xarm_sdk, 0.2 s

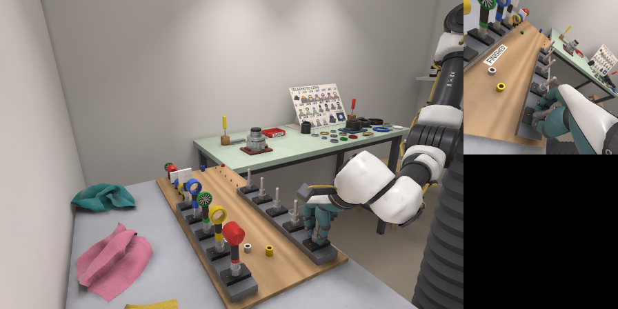R 469 -334 63, 0 0 -100, -54 -84 0, 13, tips 16 32 125, 24 59 125, 6 61 125, -11 43 56, -22 42 51. Base. Camera 979 -102 459, -67 -66 -34, -69 72 -4
arm.set_servo_cartesian([468.8, -334.1, 62.5, 179.8, 0.1, -32.8])
arm.set_gripper_position(119)
arm.move_thumb(16.3, 31.9, 124.6)
arm.move_index(23.8, 59.4, 125.2)
arm.move_middle(6.1, 61.4, 124.9)
arm.move_ring(-10.5, 42.5, 56.1)
arm.move_little(-22.0, 41.8, 50.9)
base.move(0.0, 0.0, 0.0)

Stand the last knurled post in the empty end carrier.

arm.set_servo_cartesian([468.5, -333.6, 62.5, 179.8, 0.2, -30.5])
arm.set_gripper_position(1)
arm.move_thumb(16.7, 44.1, 121.0)
arm.move_index(22.4, 51.8, 122.5)
arm.move_middle(6.0, 56.5, 122.8)
arm.move_ring(-10.8, 42.8, 55.8)
arm.move_little(-21.5, 41.8, 50.8)
base.move(0.1, 0.0, 0.0)
